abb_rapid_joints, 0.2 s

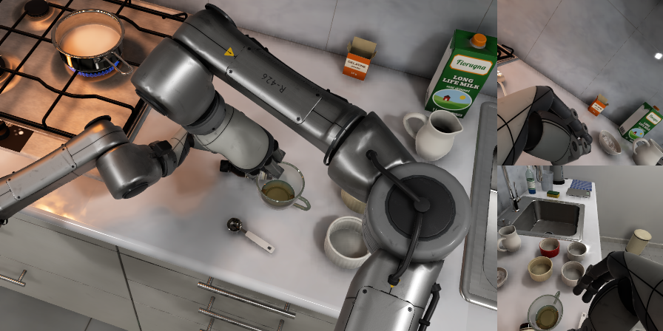R joints 104 33 -78 80 -98 115 -4, 636 -53 1140, 43 7 -90, -25 -95 -19, 47, tips 13 19 135, 26 84 136, 7 81 136, -11 43 74. L joints 43 33 -35 89 -145 29 -83, 748 -9 1000, 30 -91 -28, -95 -31 0, 0, tips 18 -49 133, 25 -57 136, 6 -54 134, -11 -55 131. Torso joints 722. Camera 120 -169 1867, 55 13 -82, 31 -95 6
T_ROB_R: MoveAbsJ [103.6,33.2,-78.1,79.6,-97.5,115.4,-3.7], vmax, fine, tool0;
T_ROB_R: g_MoveTo 47.0;
T_ROB_R: Set_thumb [13.4,19.4,134.6];
T_ROB_R: Set_index [26.0,83.7,136.4];
T_ROB_R: Set_middle [6.5,81.5,135.6];
T_ROB_R: Set_ring [-10.8,42.6,73.8];
T_ROB_L: MoveAbsJ [43.4,33.3,-35.3,89.0,-145.2,28.7,-82.8], vmax, fine, tool0;
T_ROB_L: g_MoveTo 0.0;
T_ROB_L: Set_thumb [18.4,-49.2,133.5];
T_ROB_L: Set_index [24.8,-57.3,135.5];
T_ROB_L: Set_middle [6.1,-54.1,133.8];
T_ROB_L: Set_ring [-11.2,-55.4,131.4];
Set_torso [721.8];

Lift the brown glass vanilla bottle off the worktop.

T_ROB_R: g_MoveTo 92.6;
T_ROB_R: Set_thumb [9.4,-5.6,134.6];
T_ROB_R: Set_index [25.0,107.7,136.4];
T_ROB_R: Set_middle [6.5,108.5,136.6];
T_ROB_R: Set_ring [-12.8,78.6,128.8];
T_ROB_L: MoveAbsJ [43.5,33.4,-35.3,89.1,-145.1,28.8,-82.8], vmax, fine, tool0;
T_ROB_L: Set_thumb [24.4,-78.2,117.5];
T_ROB_L: Set_index [21.0,-37.8,126.4];
T_ROB_L: Set_middle [5.5,-46.9,130.4];
T_ROB_L: Set_ring [-11.2,-54.9,131.4];
